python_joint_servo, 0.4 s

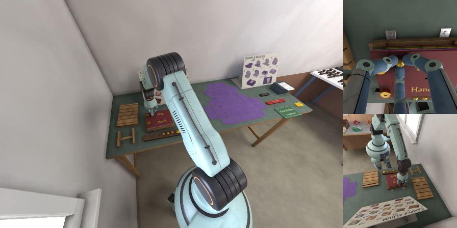R joints 13 45 85 2 44 137, 549 -135 64, 0 0 -100, -88 -48 0, 11, tips 0 -13 146, 12 7 146, -12 7 146. Torso joints 302. Base. Head -43 50. Camera 26 157 731, 47 -45 -76, -69 -73 0
arm.servo_j([0.234, 0.788, 1.481, 0.032, 0.776, 2.385])
arm.gripper.move(0.011)
arm.move_thumb(0.000, -0.013, 0.146)
arm.move_index(0.012, 0.007, 0.146)
arm.move_middle(-0.012, 0.007, 0.146)
torso.move(0.302)
base.move(0.000, 0.000, 0.000)
head.move(-0.757, 0.865)

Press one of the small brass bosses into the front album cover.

arm.servo_j([0.234, 0.780, 1.484, 0.031, 0.782, 2.386])
arm.gripper.move(0.000)
arm.move_thumb(0.000, -0.005, 0.142)
arm.move_index(0.001, 0.001, 0.139)
arm.move_middle(-0.001, 0.001, 0.140)
head.move(-0.755, 0.865)
